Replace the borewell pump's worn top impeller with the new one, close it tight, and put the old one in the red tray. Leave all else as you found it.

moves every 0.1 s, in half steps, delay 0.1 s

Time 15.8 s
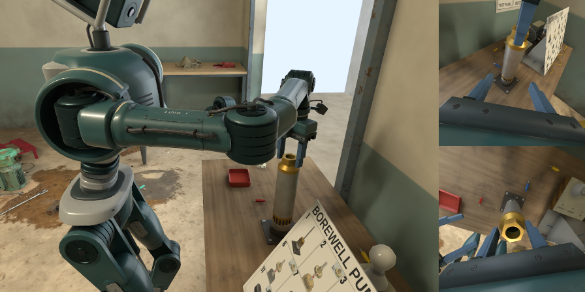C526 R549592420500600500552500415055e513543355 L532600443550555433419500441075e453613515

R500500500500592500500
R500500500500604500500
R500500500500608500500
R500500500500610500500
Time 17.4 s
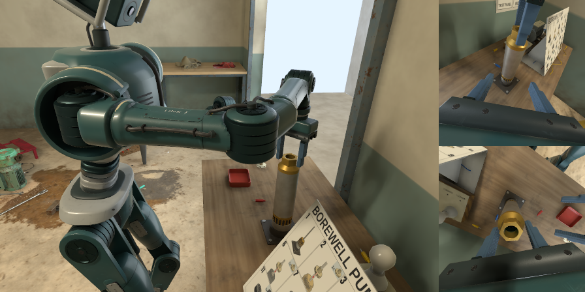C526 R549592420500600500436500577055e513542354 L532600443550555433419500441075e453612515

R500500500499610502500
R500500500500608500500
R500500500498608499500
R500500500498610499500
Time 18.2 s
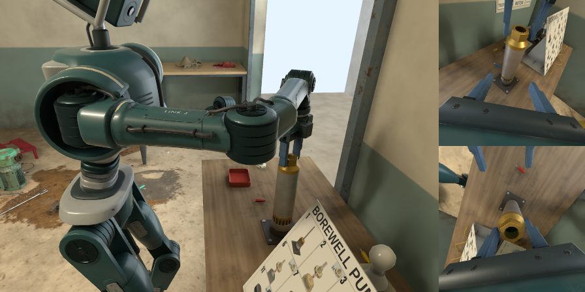C526 R549592420500600500584500555055e513543355 L532600443550555433419500441075e453612516

R500500500500582500500
R500500500500556500500
R500500500500526500500
hold
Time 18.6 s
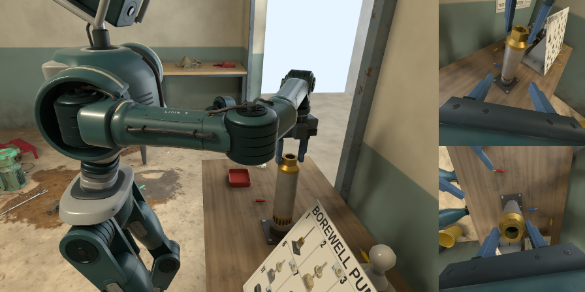C526 R549592420500600500599500516055e513543354 L532600443550555433419500441075e453612516

hold
R500500500500500500460
R500500500500500500460
R500500500500500500460
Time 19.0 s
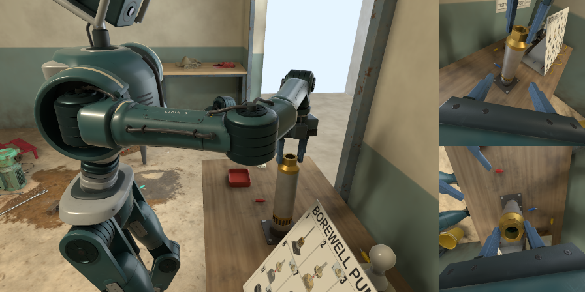C526 R549592420500600500599500515045e513543354 L532600443550555433419500441075e453612516

R500500500500500500460
hold
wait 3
R500500500500474500500
R500500500500444500500
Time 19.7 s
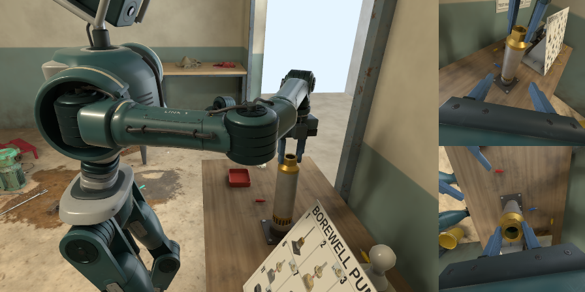C526 R549592420500600500599500516040e513543354 L532600443550555433419500441075e453612515

R500500500500418500500
R500500500500402500500
R502500501500392500500
R502500501500390500500
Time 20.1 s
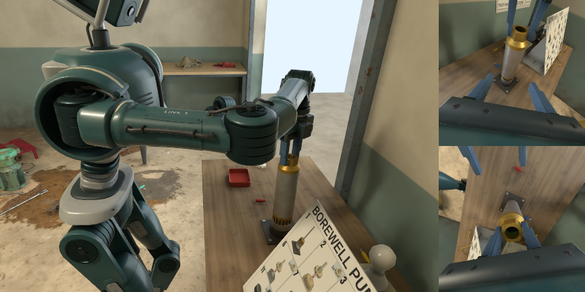C526 R549592420500600500571500571040e513543354 L532600443550555433419500441075e453612515

R502500501500390500500
R501500503500390500500
R501500503500390500500
R501500503500390500500
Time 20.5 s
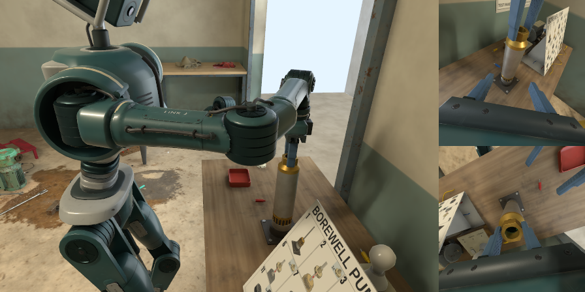C526 R549592420500600500499500600040e513543354 L532600443550555433419500441075e453612515

R501500503500390500500
R503500503500390500500
R502500505502390501500
R501500504502390501500
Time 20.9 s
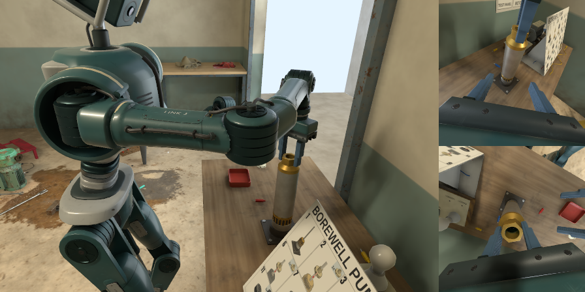C526 R549592419500600500421500562040e513543354 L532600443550555433419500441075e453612515

R501500504502390501500
R501500504502390501500
R500500506502390501500
R500500506502390501500
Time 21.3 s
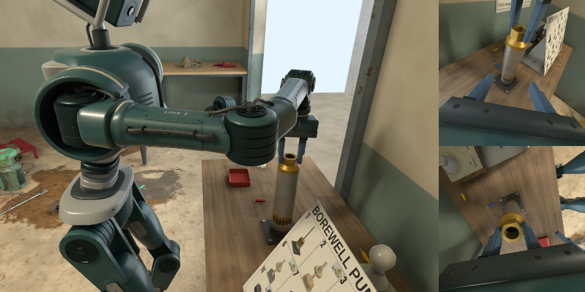C526 R549592419501600500401501487040e513543354 L532600443550555433419500441075e453612516

R500500506502390501500
R498500506501390503500
R498500506501390503500
R498500506501390503500
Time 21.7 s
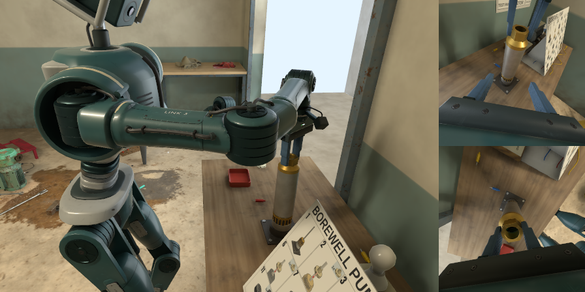C526 R550592419501600500432500427040e513543354 L532600443550555433419500441075e453612515

R498500506499390502500
R497500503499390502500
R497500503499390502500
R497500503499394502500
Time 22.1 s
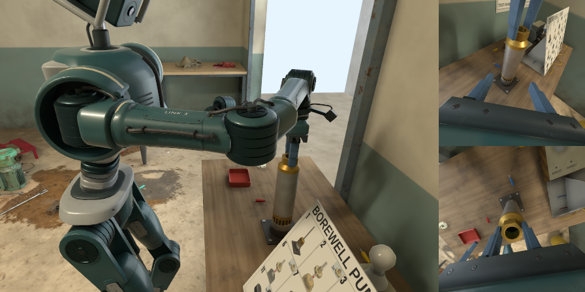C526 R550592420501600500504500400040e513543354 L532600443550555433419500441075e453612516

R497500503499408502500
R497500503499428502500
R497500501499458502500
hold
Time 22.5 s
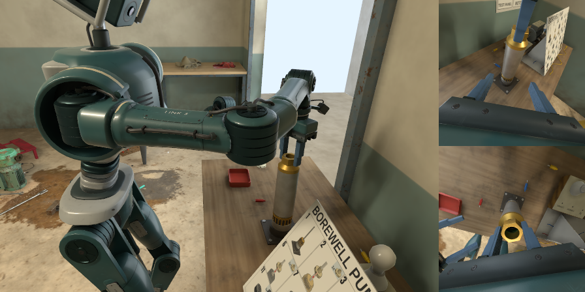C526 R550592420501600500560500420040e513543355 L532600443550555433419500441075e453612516

R497500501
hold
R497500501499500502515
hold
hold
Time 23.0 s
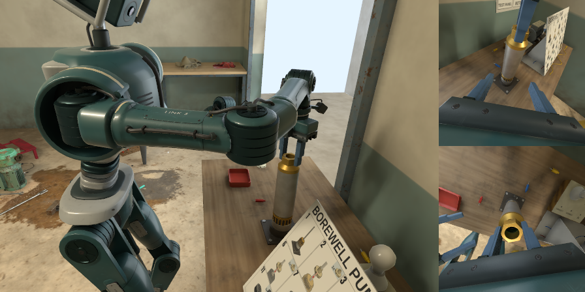C526 R550592420500600500562500422043e513543355 L532600443550555433419500441075e453612516

R500500500500500500500
R500500500500504500500
R500500500500526500500
R500500500500554500500
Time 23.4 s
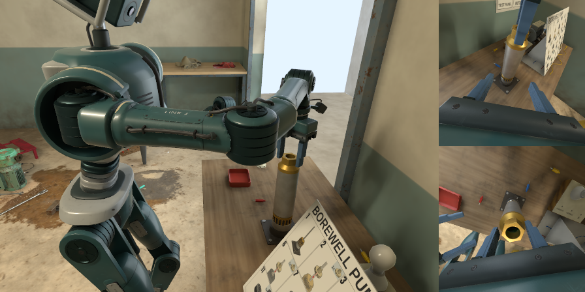C526 R549592420500600500562500422055e513543355 L532600443550555433419500441075e453612516

R500500500500582500500e500494500
R501500498500600500500
R501500498500608500500
R500500500500608500500
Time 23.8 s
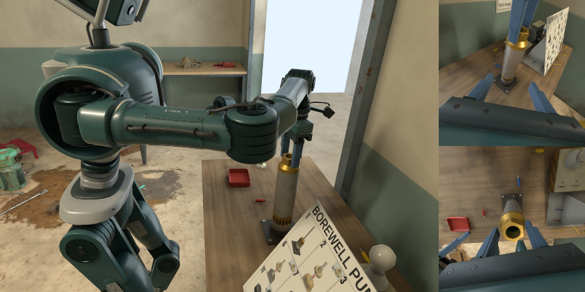C526 R549591420500600500513500401055e513542355 L532600443550555433419500441075e452612515

R499500502500610500500
R499500502500610500500
R500500500500608500500
R500500500500608500500
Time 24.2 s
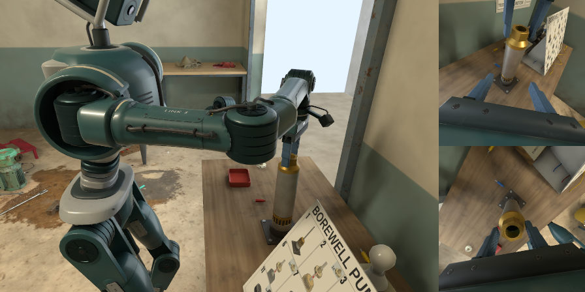C526 R549592420500600500438500421055e513543355 L532600443550555433419500441075e452612516

R500500500500610500500
R500500500500610500500
R500500500500610500500
R501500498500610500500
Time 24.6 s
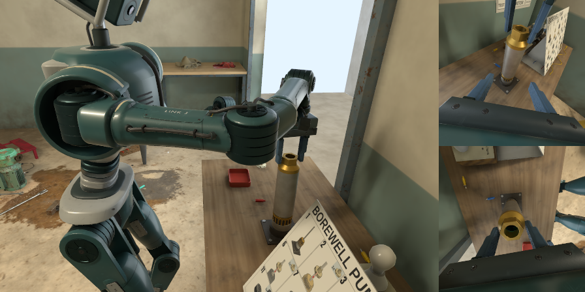C526 R549592420500600500401500488055e513543355 L532600443550555433419500441075e452612516

R500500500500610500500
R500500500499610502500e499494502 Le500502500
R500500500499610502500
R500500500498608499500
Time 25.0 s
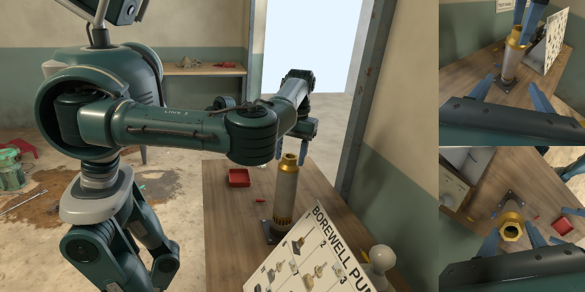C526 R549592420500600500429500570055e513542355 L532600443550555433419500441075e452612515

R500500500498610499500
R500500500500610500500
R500500500500610500500
R500500500500610500500
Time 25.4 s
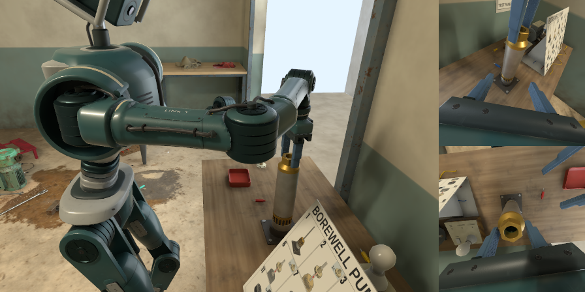C526 R549592420500600500490500599055e513542355 L532600443550555433419500441075e452612515

R500500500500610500500
R500500500500608500500
R500500500500610500500
R500500500500606500500
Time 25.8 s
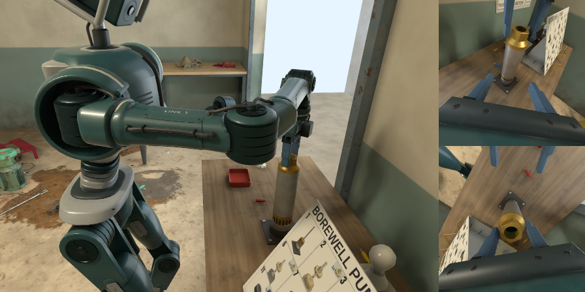C526 R549592420500600500564500577055e513543354 L532600443550555433419500441075e452612515

R500500500499592502500
R500500500499572502500
R499500502500542500500
R500500500
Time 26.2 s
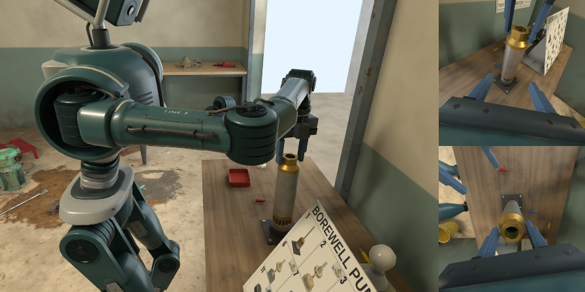C526 R549592420500600500598500517055e513543355 L532600443550555433419500441075e452612515

hold
R500500500500498500460
R500500500500500500460
R500500500498500499460
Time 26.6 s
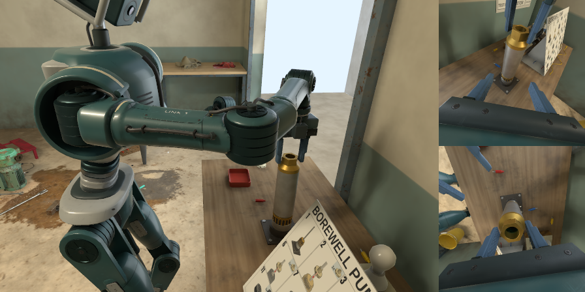C526 R549592420500600501599500515049e513543354 L532600443550555433419500441075e452612515

R500500500498500499460
R500500500500500500490
R500500500500500500490
R500500500500500500490
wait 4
R500500500500472500500
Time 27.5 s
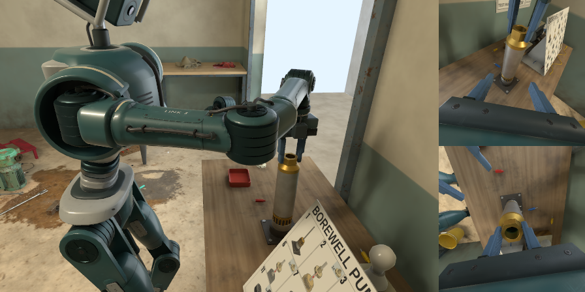C526 R549592420500600500599500515040e513543355 L532600443550555433419500441075e452612515

R500500500500444500500
R500500500500418500500
R500500500500400500500
R502500501500392500500
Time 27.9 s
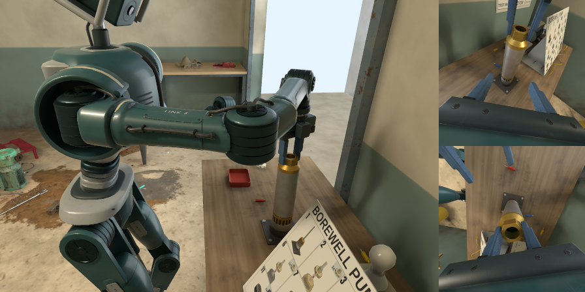C526 R549592420500600500577500564040e513543355 L532600443550555433419500441075e452612515

R502500501500392500500
R502500501500392500500
R502500501500390500500
R503500503500390500500
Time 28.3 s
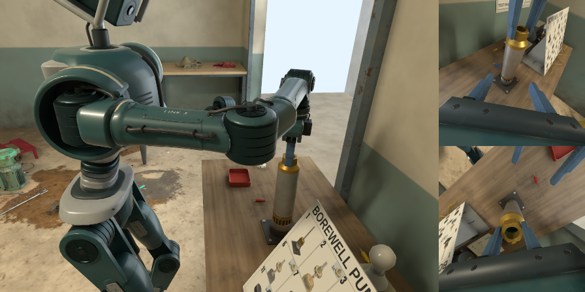C526 R549591420500600500509500600040e513543354 L532600443550555433419500441075e452612515

R503500503500390500500
R503500503500390500500
R503500503500390500500
R502500505500390500500
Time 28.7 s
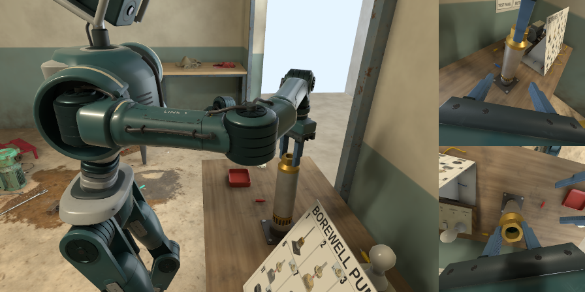C526 R549591419500600500443500582040e513543354 L532600443550555433419500441075e452612515

R502500505500390500500
R502500505502390501500
R500500506502390501500
R500500506502390501500
